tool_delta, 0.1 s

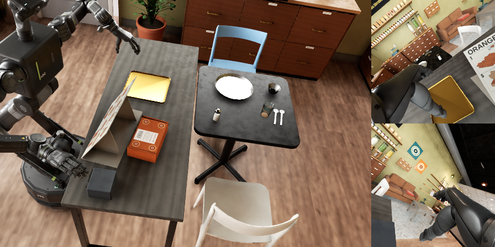R -296 1170 723, 65 64 -40, 55 -77 -33, 96, tips 15 -12 123, 21 106 124, 4 106 126, -12 107 121, -28 104 102. L -190 1093 1487, 18 97 -13, -96 20 19, 96, tips 15 12 123, 21 -106 124, 4 -107 125, -13 -107 121, -28 -104 102. Base. Camera 1385, 10 74 67, 99 -13 0

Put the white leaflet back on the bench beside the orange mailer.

R500500500500500500500t500499500i500499501m500500500r500500500l500500500 L468511500500500500500t500500500i500500500m500500500r500500500l500500500 B500500500
